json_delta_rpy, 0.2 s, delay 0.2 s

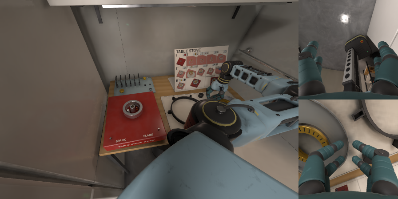R 82 -689 906, 0 0 -100, 95 31 0, 16, tips 19 -16 131, 19 16 131, -19 16 131, -19 -16 131. L 154 459 1133, -4 7 -100, 83 -55 -7, 112, tips 19 66 131, 19 -66 131, -19 -66 131, -19 66 131. Base. Head -50 47. Camera 100 -61 1394, 44 -52 -74, -76 -64 0

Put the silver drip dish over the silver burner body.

{"right": {"position": {"x": -0.3, "y": -1.5, "z": -15.1}}}
